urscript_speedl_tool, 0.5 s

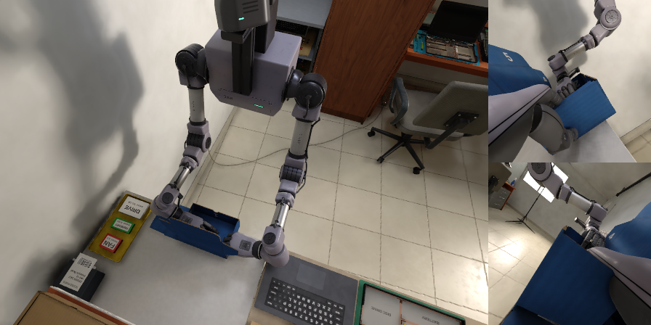R -157 1116 367, 36 91 -18, 83 -41 -38, 0, tips 32 79 93, 27 111 121, 5 40 64, -11 37 59, -27 36 54. L -34 1074 307, -41 90 16, 85 44 -30, 6, tips 15 -37 122, 21 -58 124, 5 -58 125, -12 -60 121, -33 -69 109. Base. Camera 1921, 1 84 54, 100 -1 0

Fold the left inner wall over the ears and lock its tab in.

speedl(in_tool([0.000, 0.000, 0.000, 0.00, 0.00, 0.00]), a=5) # right
rq_move(255) # right
set_thumb([0.000, 0.000, 0.000]) # right
set_index([0.000, 0.000, 0.000]) # right
set_middle([0.000, 0.000, 0.000]) # right
set_ring([0.000, 0.000, 0.000]) # right
set_little([0.000, 0.000, 0.000]) # right
speedl(in_tool([-0.001, -0.002, 0.000, -0.12, -0.21, 0.05]), a=5) # left
rq_move(255) # left
set_thumb([-0.002, 0.019, 0.013]) # left
set_index([0.002, -0.014, 0.008]) # left
set_middle([0.000, -0.007, 0.004]) # left
set_ring([0.000, -0.001, 0.002]) # left
set_little([0.000, 0.000, 0.000]) # left
set_base([0.000, 0.000, 0.000])
